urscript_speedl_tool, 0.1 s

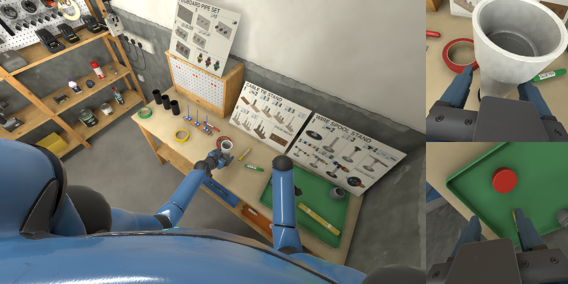R 331 807 259, 28 95 -12, 76 -15 63, 57. L 72 844 469, 56 53 63, 75 0 -66, 75. Base. Camera 944, 0 84 55, 100 0 0

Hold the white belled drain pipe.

speedl(in_tool([-0.116, 0.118, 0.203, 0.16, -0.67, -0.43]), a=5) # right
rq_move(101) # right
speedl(in_tool([0.000, 0.000, 0.000, 0.00, 0.00, 0.00]), a=5) # left
rq_move(52) # left
set_base([0.000, 0.000, 0.00])
